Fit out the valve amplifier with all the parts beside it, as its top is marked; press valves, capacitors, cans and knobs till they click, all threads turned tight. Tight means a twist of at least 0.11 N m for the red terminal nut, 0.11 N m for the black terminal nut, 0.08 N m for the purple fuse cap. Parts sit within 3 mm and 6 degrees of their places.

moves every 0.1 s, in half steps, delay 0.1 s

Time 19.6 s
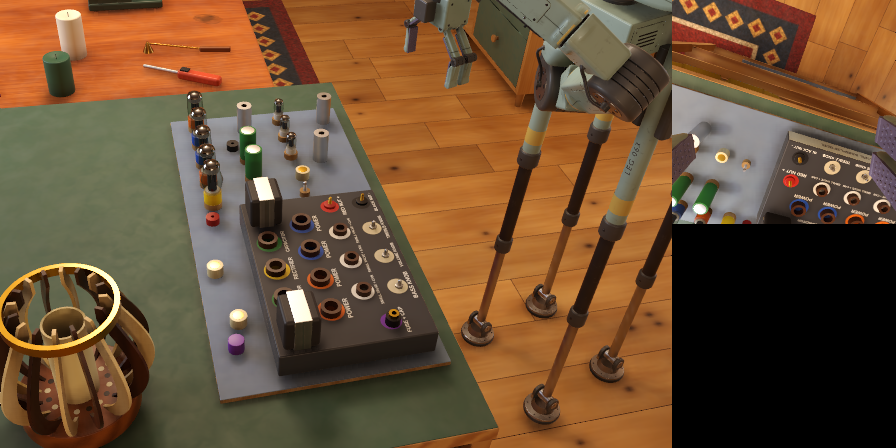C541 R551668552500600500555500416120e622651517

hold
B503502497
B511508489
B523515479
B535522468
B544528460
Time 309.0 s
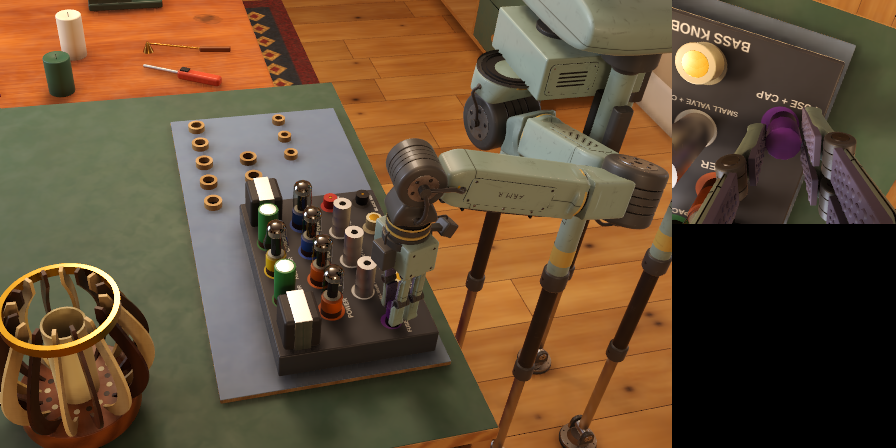C541 R535714452501600500552499415033e619674478

R500500500500498502500
R500500500500488502500
R500500500500474500500
R500500500500452500500
R500500500500430500500
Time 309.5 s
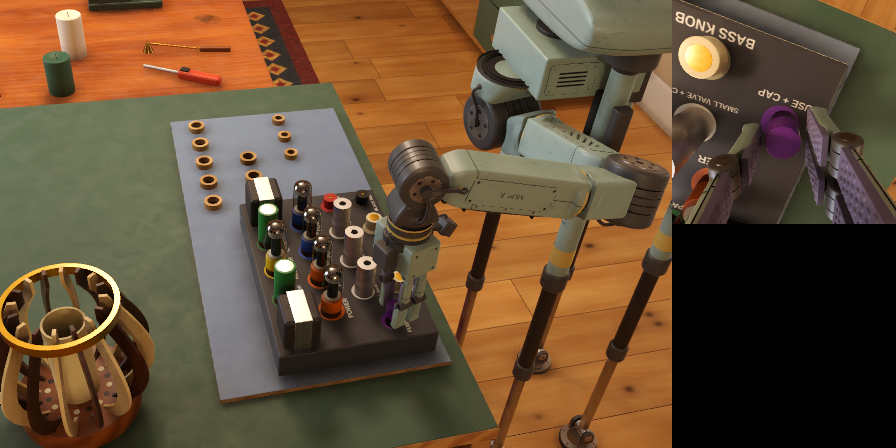C541 R535714452500600500562500422034e619673479

R502500500500410500500e504472510
R500500500500398500500
R500500500500392500500
R500500500500390500500
R500500500500390500500
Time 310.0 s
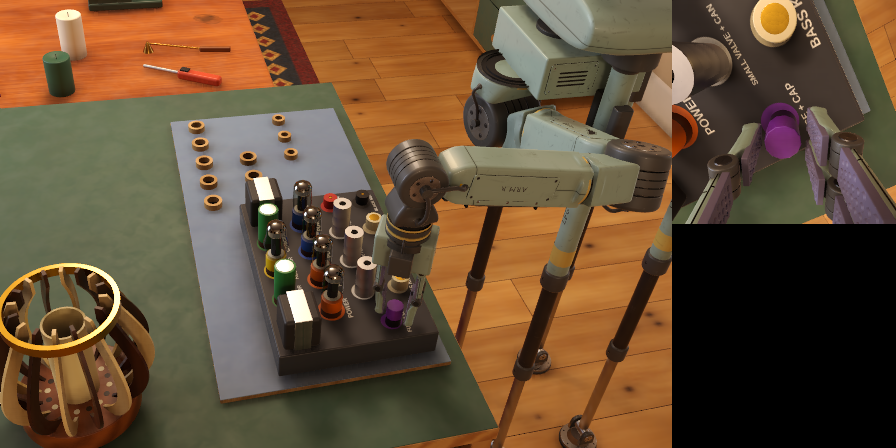C541 R535714452500600500599500485034e620668481

R500500500500390500500
R500500500500392502500e501492504
R500500500500390500500
R500500500500390500500e502508498
R500498500500390500500
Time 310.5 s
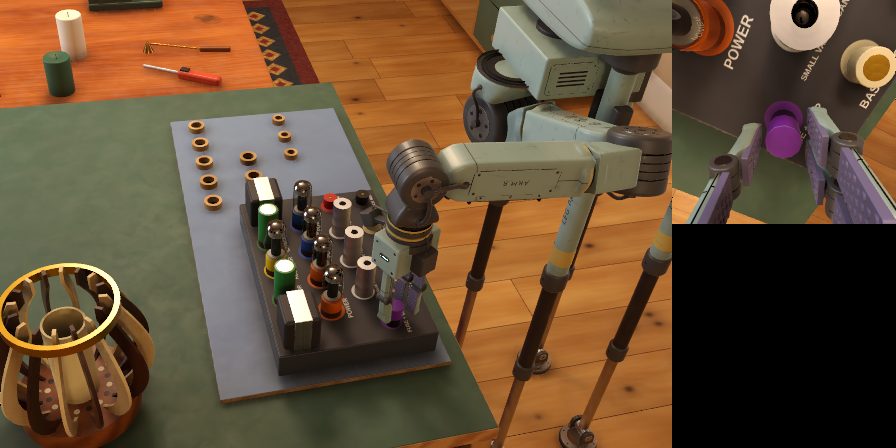C541 R535714452500600500560500580034e619663483

R500500500500392502500e502498502
R500500500500390500500e502502500
R500500500500390500500
R500500500500390500500e500506498
R500498500500388500500e500500500
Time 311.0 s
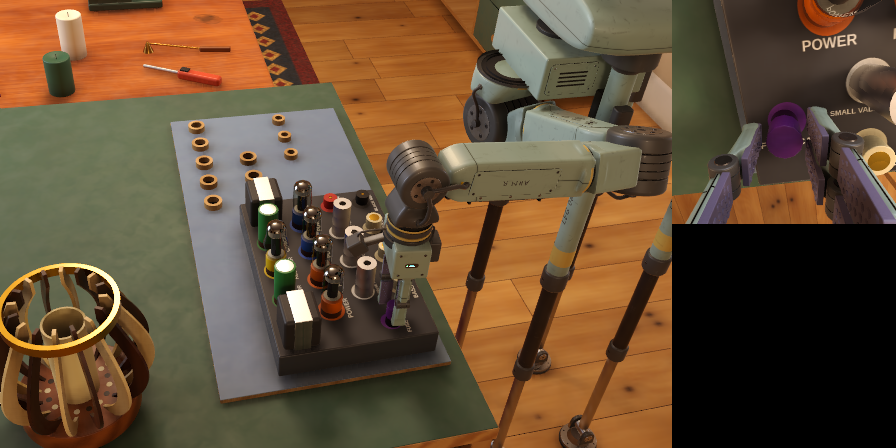C541 R535714452500600500478500597034e620663483

R500502500500390500500e499508496
R500500500500392500500e500502498
R500500500500392500500
R500500500500392500500e500500500
R500500500500390500500e500502500
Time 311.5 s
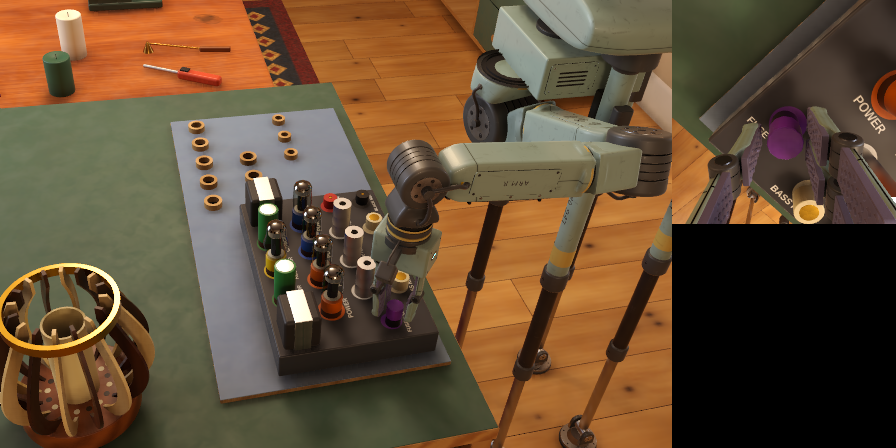C541 R535714452500600500404500526034e620662483

R500502500500390500500e502508498
R500498500500390500500e500500500
R500500500500390500500e500498500
R500500500500394500479e500504498
R500500500500410500500
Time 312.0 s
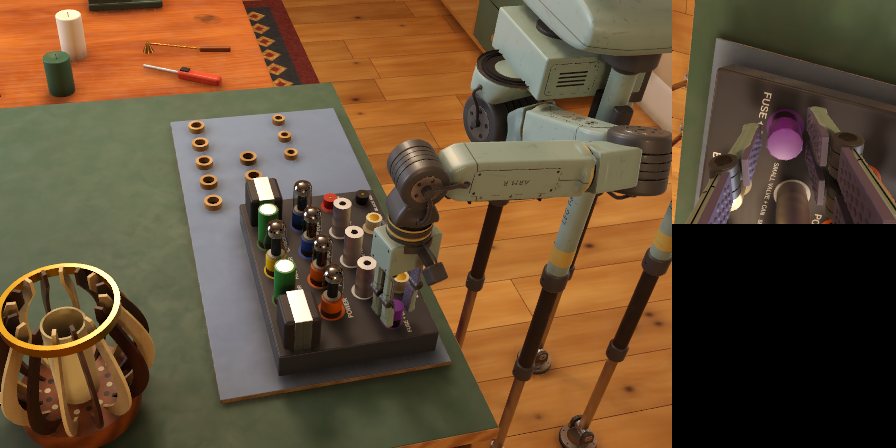C541 R535714452500600500418500443034e620663483

R500500500500436500500
R500500500500464500500
R500500500500492500500
R500500500500530500500e499516492
R500500500500566500500
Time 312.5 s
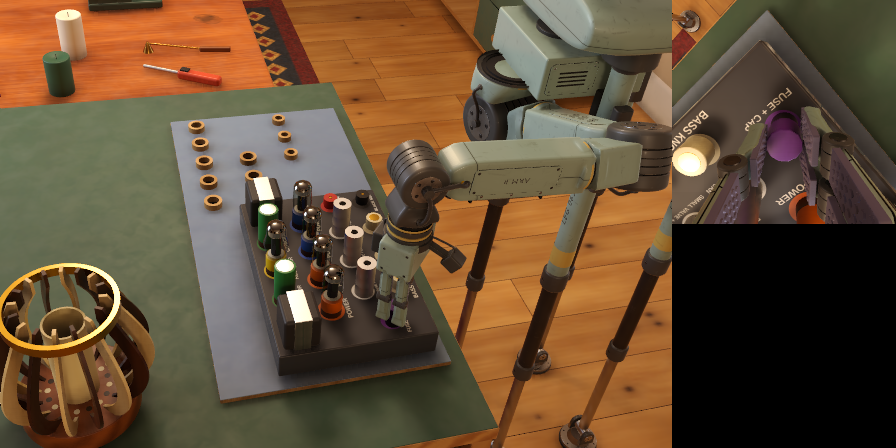C541 R535714452500600500452500412024e620663483

R500500500500594500500
R500500500500608500500
R500500500500612500500
R500500500500612502500
R500500502500612502500
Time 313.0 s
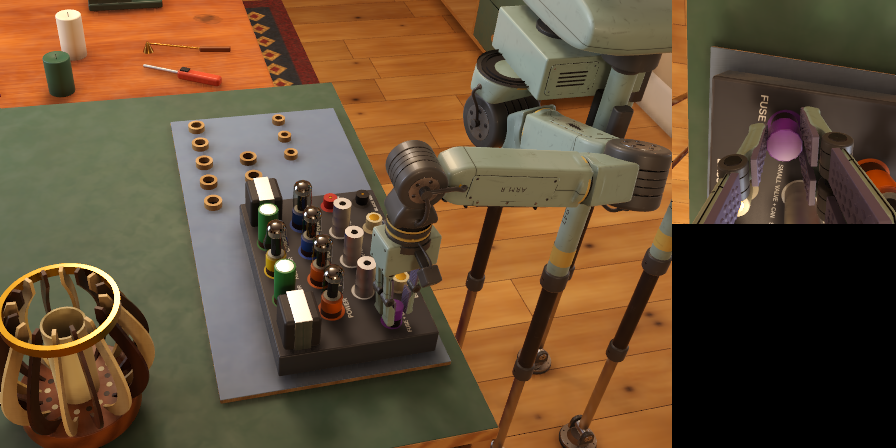C541 R535714452501600500405500470024e619669480

R500498502500612500500e502504500
R500498502500612500500
R502498502502612500500e502504500
R502498502502614500500e503492504
R502498502502612500500
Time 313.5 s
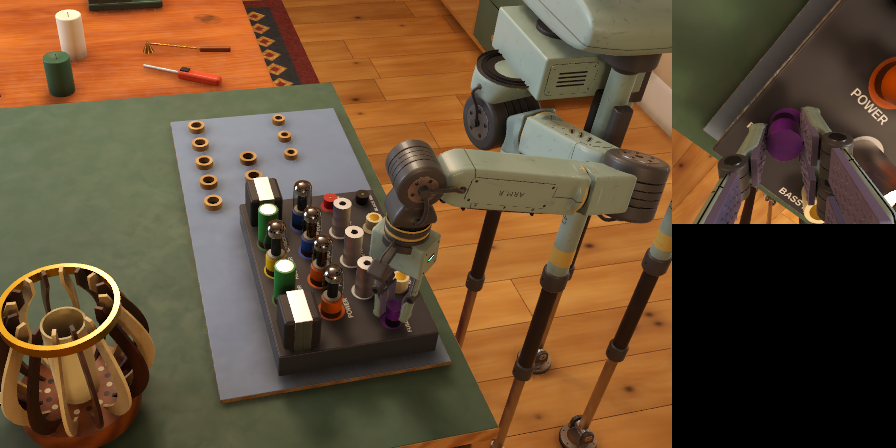C541 R535714452500600500423500563024e619672479

R502498502502612500500e500506498
R504498501502612500500e502496502
R504498501502612500500
R504498499502612500500e500506498
R504498499500610500500e500494502
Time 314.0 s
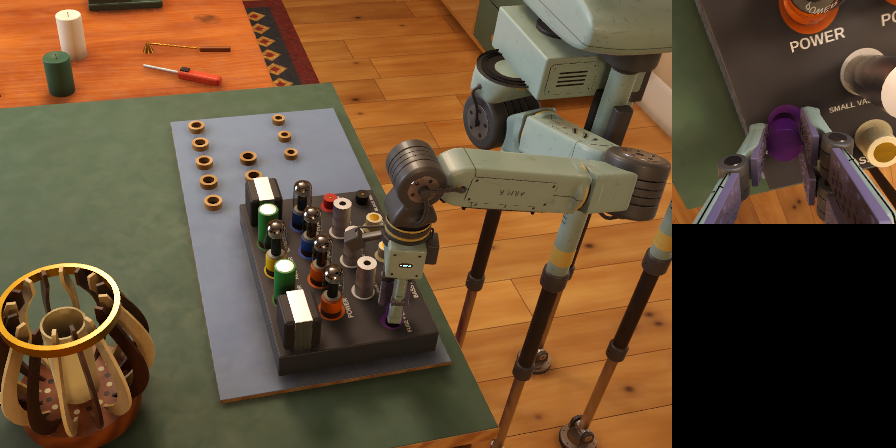C541 R535714453500600500521500598024e619673479

R504498499500612498500
R504498499500612498500e498492502
R504498497500612498500e501490504
R504498497500612498500
R504498497500612498500e498498500
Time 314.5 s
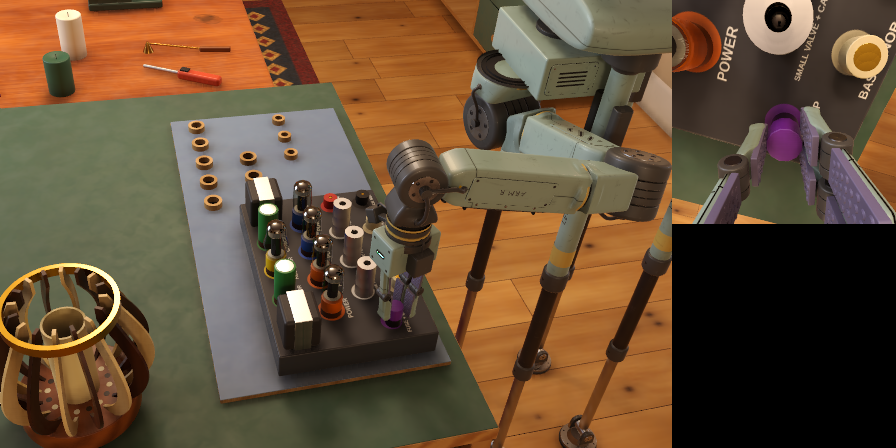C541 R535714453499600500593501536024e619672479

R504498497500610498500e498492502
R503498495500612498500
R501498496500612498500
R501498496498610498500e498494500
R501498496498590500500e503482506
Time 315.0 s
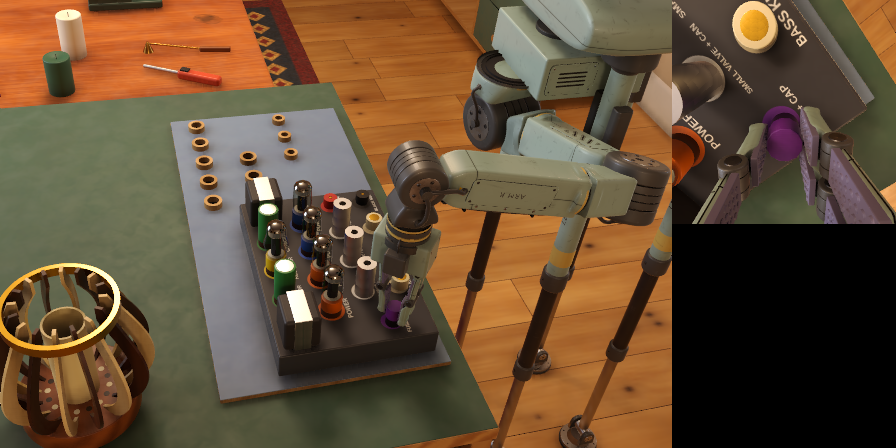C541 R535714453500600501587501450024e619674479

R501498496498564500500
R501498496498536500500
hold
hold
hold
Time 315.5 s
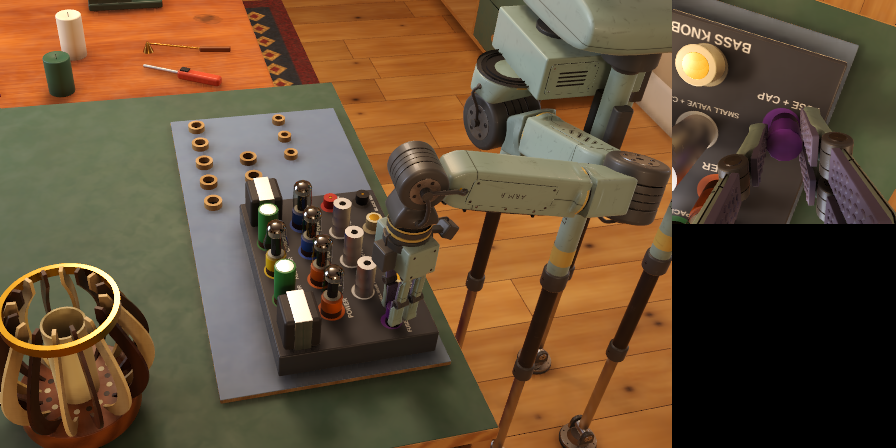C541 R535714453500600501551501414024e619673479

R500498498498498500510
R500500498498498500509
R500500498498488500500
R500502498500474500500
R500500500500450500500
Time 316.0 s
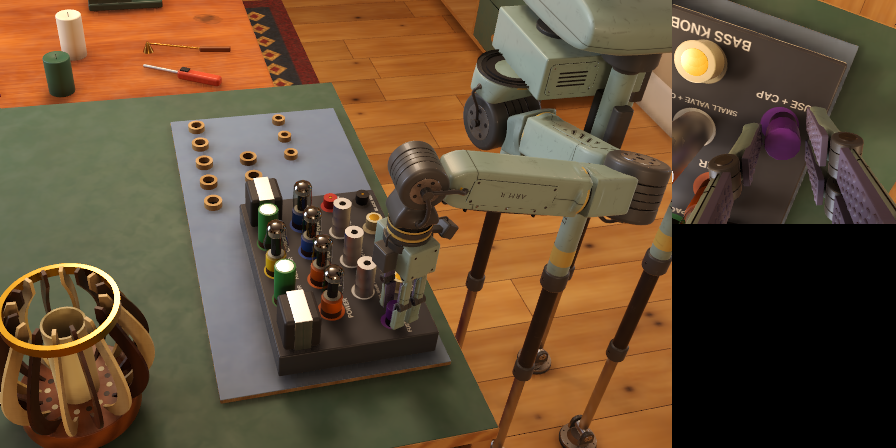C541 R535714452500600500558500419033e619672479

R500500500500428500500
R500500500500408498500
R500500500500398500500
R500500500500390500500e502464514
R502500500500390500500
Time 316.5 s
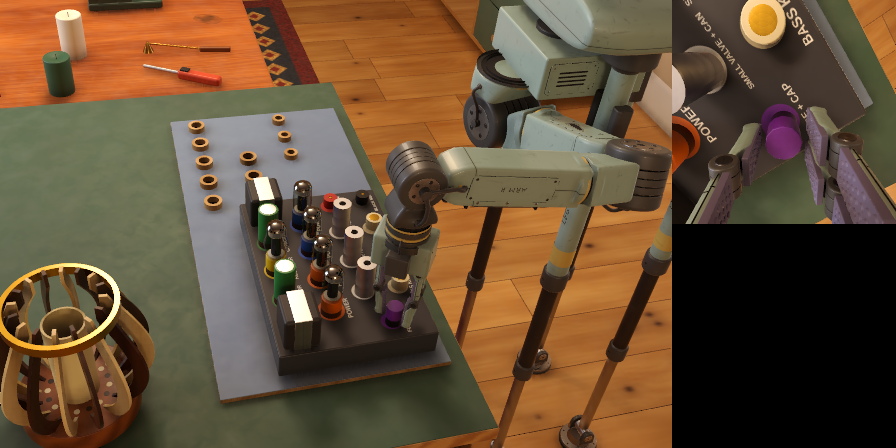C541 R535714452500600500599500485033e620666481

R500500500500390500500
R500500500500388500500e503496504
R500500500500392500500
R500500500500390500500e501512496
R500498500500390500500
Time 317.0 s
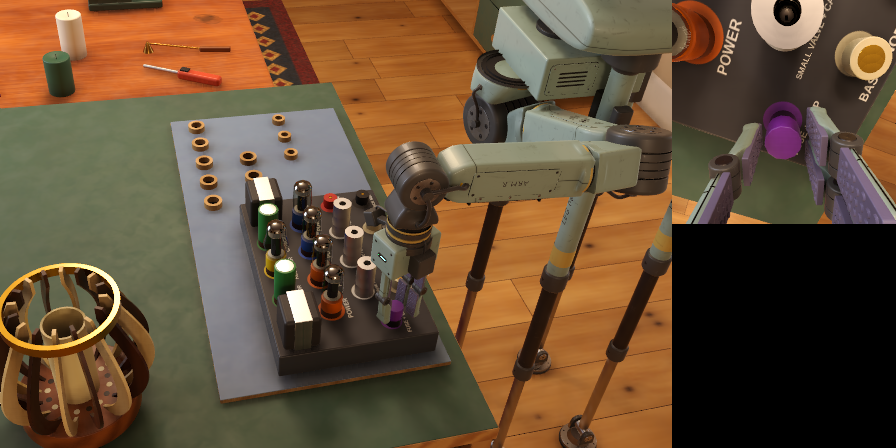C541 R535714452500600500574500567033e620663483

R500500500500390500500e500496502
R500500500500388500500e500500500
R500500500500390500500
R500500500500388500500e502506498
R500500500498390500500
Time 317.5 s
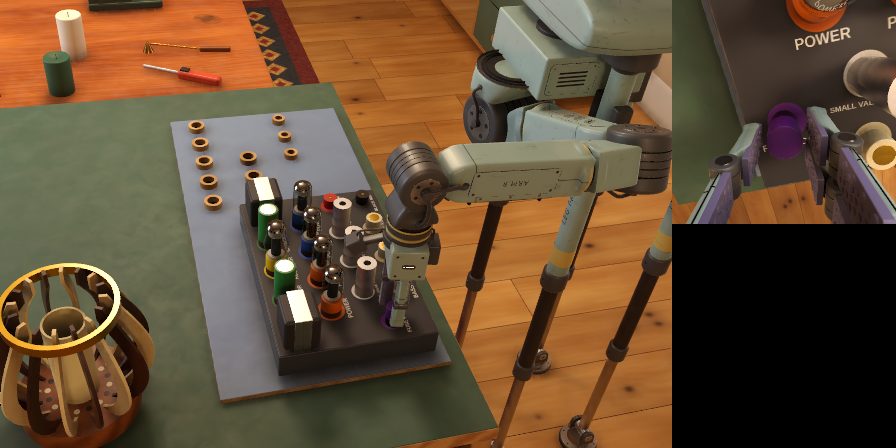C541 R535714452500600500477500597033e620662483

R500502500500390500500e502508498
R500500500500392500500e500506498
R500500500500388500500
R500498500500390500500e500498500
R500498500500388500500e500500500
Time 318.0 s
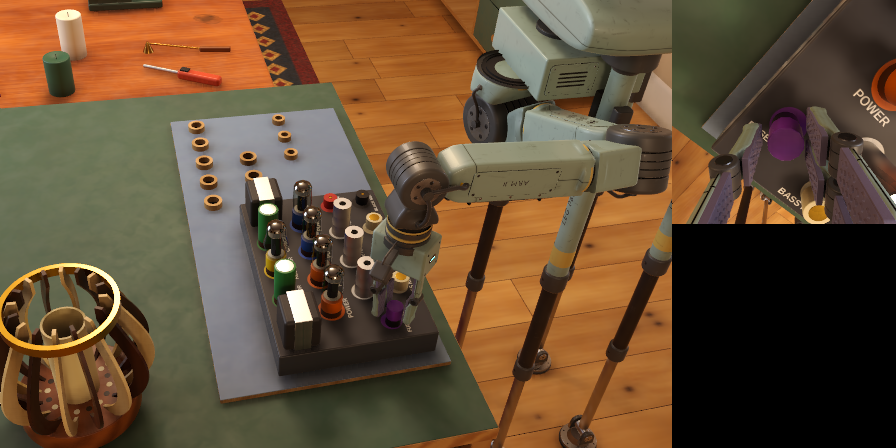C541 R535714452500600500406500535033e620662483

R500502500500390500500e499508496
R500500500500390500500e500502500
R500500500500390500500e500498500
R500500500500388500500e500502498
R498500500500394500479
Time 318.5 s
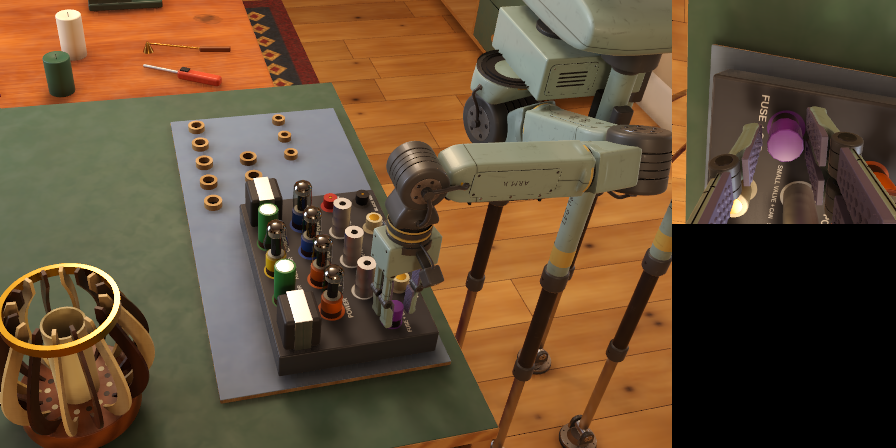C541 R535714452500600500413500450033e620663483

R498500500500410500500e500498502
R500500500500434500500e501514496
R502502500500466500500
R500502500500492500500
R500502500500532500500
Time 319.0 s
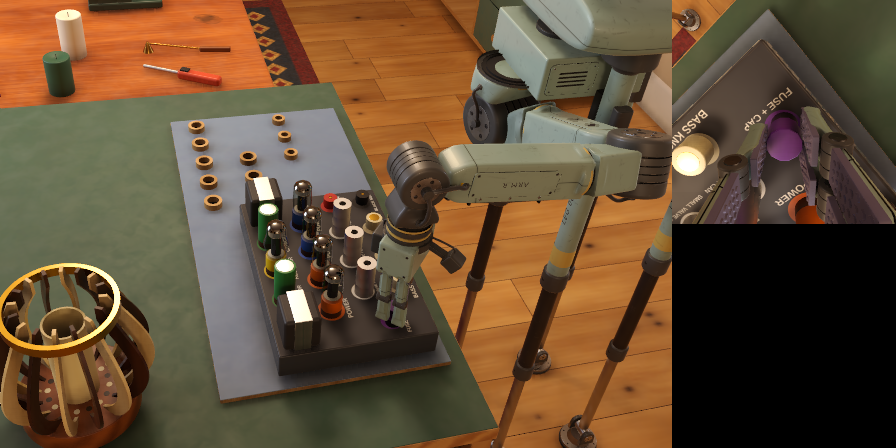C541 R535714453500600500455500411024e620664482

R500502500500568500500
R500502500500596500500
R500502500500612500500
R500502500500618500500
R500502500500620500500
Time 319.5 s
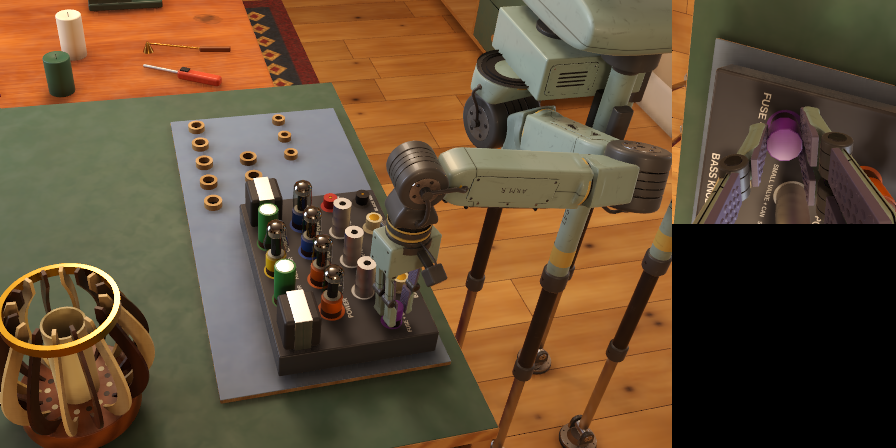C541 R535714452500600500404500471023e619670480

R500502500500618500500e499518494
R500500500500618500500e497508496
R502500502500618500500e503490504
R502500502500616500500e503492504
R502500502500616500500
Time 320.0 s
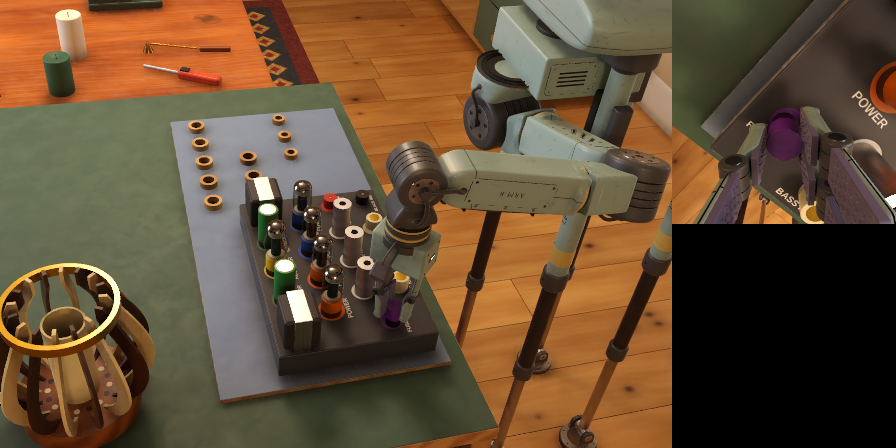C541 R535714452500600500426500568023e619671479

R502500502500618500500e502498502
R502500502500618500500
R502500500500618500500e504500501
R504500499500616500500e503492504
R504500499500616500500
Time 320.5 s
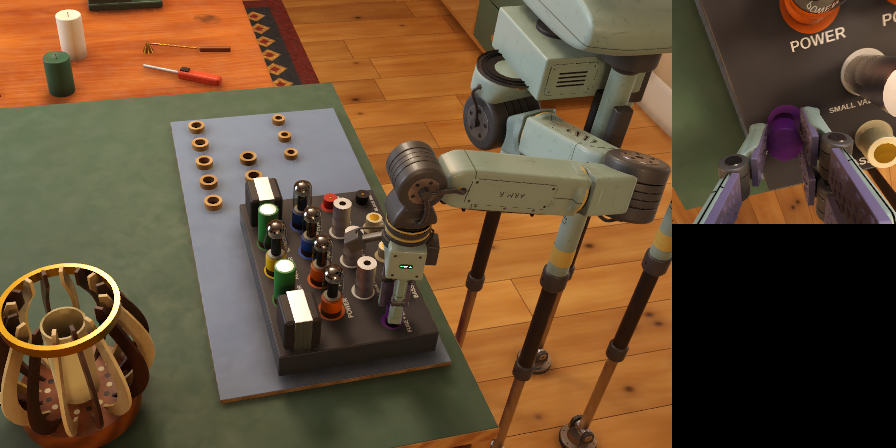C541 R535714452500600500521500598023e619672479

R504500499500618498500e500506498
R504500499500618498500e500494502
R504500499500616500500
R504500497500618500500e500494502
R504500497500616498500e500492502
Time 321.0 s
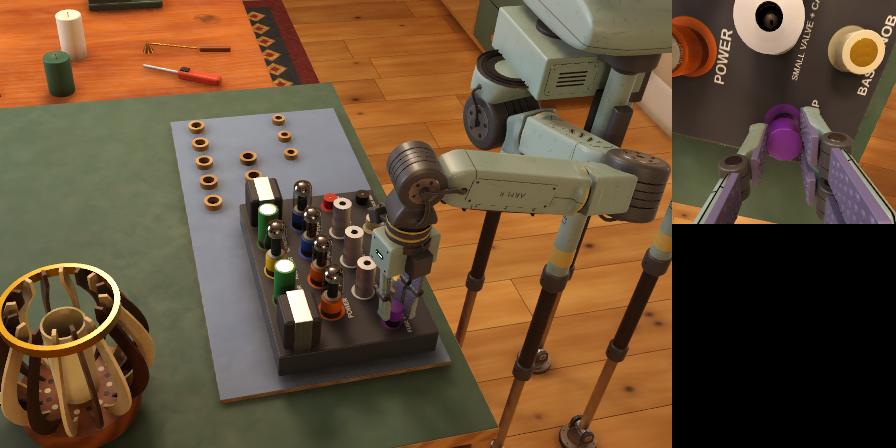C541 R535714453500600500591500540023e619672479

R504500497500612500500
R502500498500592500500
R502500498498574500500e500502500
R502500500498542500500
hold
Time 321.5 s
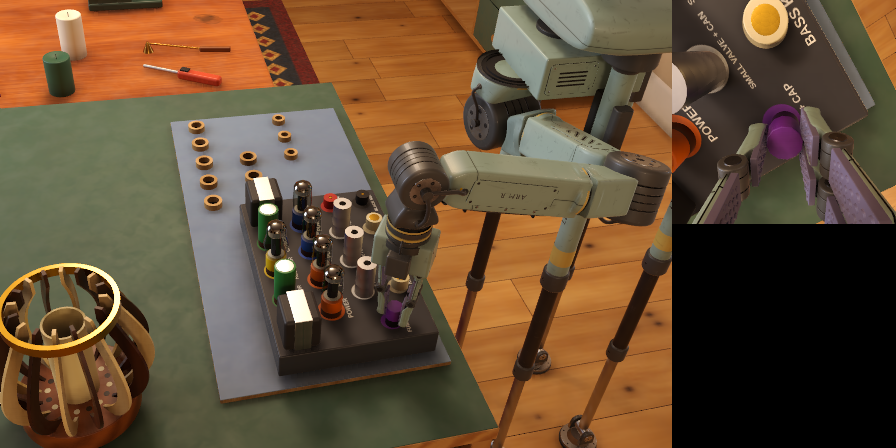C541 R535714453499600500592501462024e620673479

hold
hold
R502500498500502498511
hold
hold
hold
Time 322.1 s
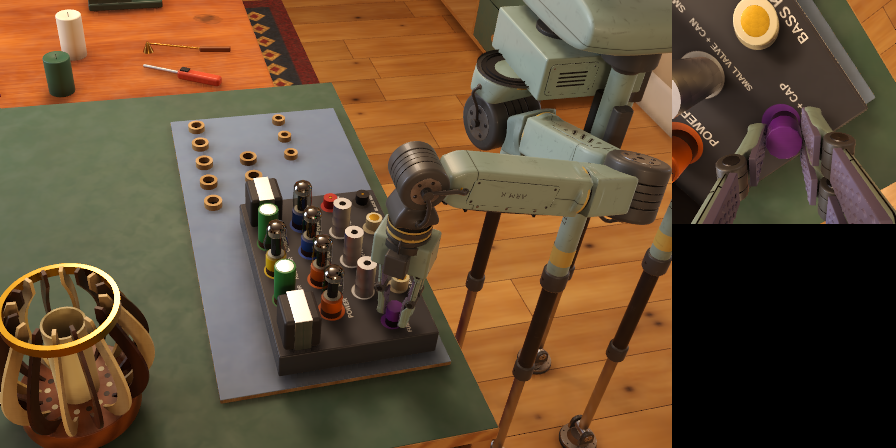C541 R535714452499600500592501460032e620673479

hold
hold
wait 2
R500486502500500500505
R500472502
R502454500
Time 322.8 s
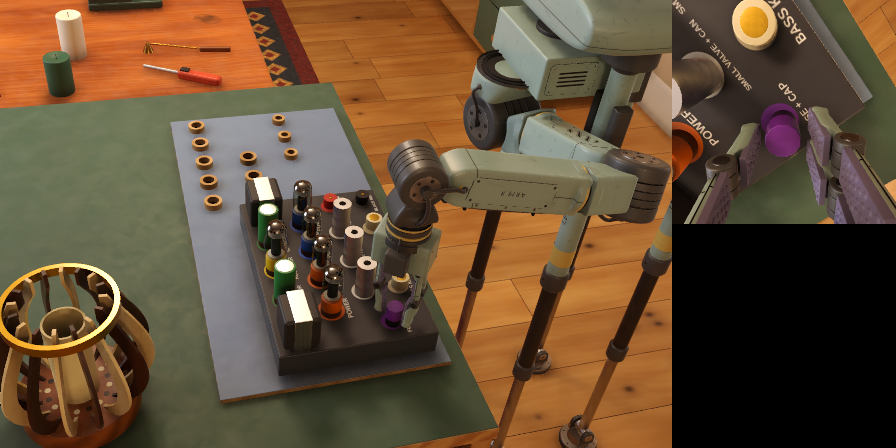C541 R535712453500600500592500460040e619671479

R502442500
R506428501
R509424505
R517428505
R523438506
